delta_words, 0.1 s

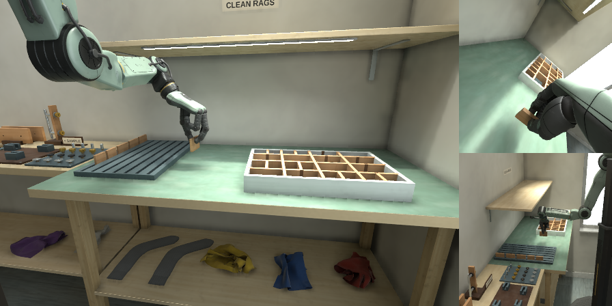R -125 182 816, 1 100 -5, 98 -2 -17, 4, tips 20 44 148, 31 68 150, 8 67 150, -14 46 71. Base. Camera 295, 0 28 96, 100 2 0

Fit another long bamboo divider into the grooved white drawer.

R right 59 down 1 near 8 tipright 1 close 4t502515495i499494498m499492497r500500500 B500500500
